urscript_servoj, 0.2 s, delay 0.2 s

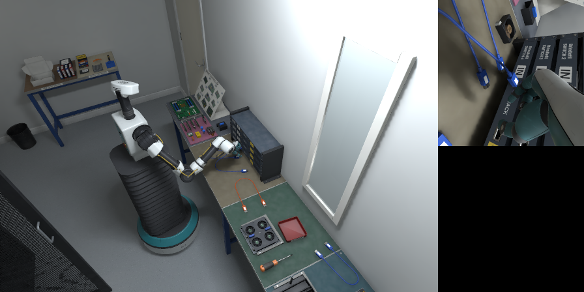R joints 23 27 97 46 -77 -77, 572 -346 105, 53 -29 -80, 35 93 -10, 19, tips 15 23 124, 15 71 126, 7 43 74, -10 41 65, -21 39 59. Torso joints 403. Base. Camera -241 -1477 1564, 36 62 -70, 83 -55 -6
servoj([0.4012, 0.4747, 1.7002, 0.7983, -1.3357, -1.3463])
rq_move(204)
set_thumb([0.015, 0.023, 0.124])
set_index([0.015, 0.071, 0.126])
set_middle([0.007, 0.043, 0.074])
set_ring([-0.010, 0.041, 0.065])
set_little([-0.021, 0.039, 0.059])
set_torso([0.403])
set_base([0.000, 0.000, 0.0000])

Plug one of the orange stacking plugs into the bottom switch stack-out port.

servoj([0.3446, 0.5409, 1.6671, 0.4770, -1.2386, -0.9463])
rq_move(201)
set_thumb([0.015, 0.022, 0.124])
set_index([0.015, 0.072, 0.126])
set_ring([-0.010, 0.041, 0.066])
set_little([-0.021, 0.039, 0.058])
set_base([0.000, 0.000, 0.0001])
